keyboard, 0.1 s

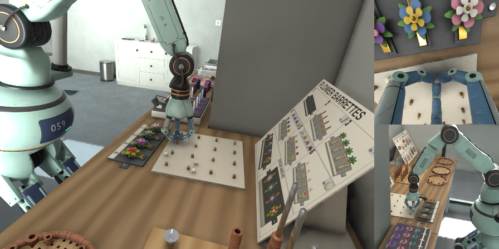R -3 364 691, 1 100 0, 80 0 60, 7, tips 0 -11 132, 11 6 131, -10 5 132. Base. Camera 383, 3 41 91, 100 -8 0

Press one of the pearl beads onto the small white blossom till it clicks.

> a2 r14 w2 x7
